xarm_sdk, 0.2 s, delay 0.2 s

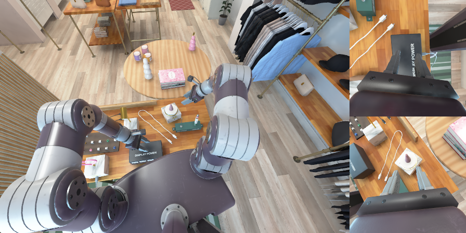R 442 -288 1028, 39 47 -79, 77 -64 0, 45. L 292 22 939, -23 -42 -88, -88 48 0, 40. Base. Camera 9 -30 1669, 47 -20 -86, -40 -92 0
right.set_servo_cartesian([441.7, -287.7, 1027.9, 179.7, -37.8, 50.8])
right.set_gripper_position(407)
left.set_servo_cartesian([292.4, 22.2, 938.7, 179.9, -28.8, -118.6])
left.set_gripper_position(361)
base.move(0.0, 0.0, 0.0)

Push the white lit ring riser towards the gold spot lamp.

right.set_servo_cartesian([440.0, -287.2, 1028.8, 179.4, -37.8, 50.9])
left.set_servo_cartesian([291.0, 22.8, 939.2, 180.2, -28.8, -118.7])
base.move(36.3, -9.1, -0.6)
